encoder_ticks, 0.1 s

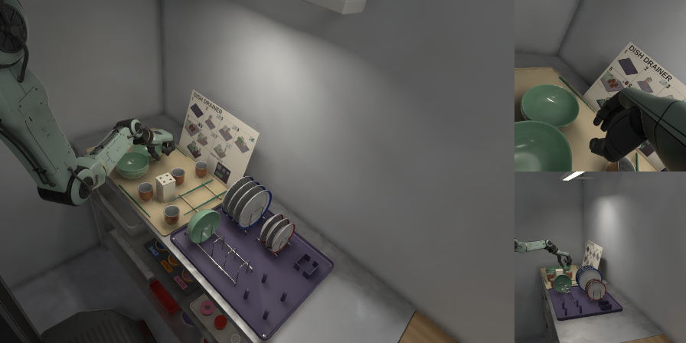R joints -42 7 82 -25 -47 34, 548 351 899, 17 5 -98, 94 29 18, 24, tips 19 34 148, 31 78 150, 8 78 150, -13 48 80. Torso joints 832. Base. Camera 60 -622 1729, 59 51 -63, 74 -65 16
1574,2129,2977,1768,1512,2440,24,19,34,148,31,78,150,8,78,150,-13,48,80,832,0,0,2048

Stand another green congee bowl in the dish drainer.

1564,2115,3014,1775,1492,2429,25,20,34,148,31,78,150,8,78,150,-13,48,80,832,0,0,2048
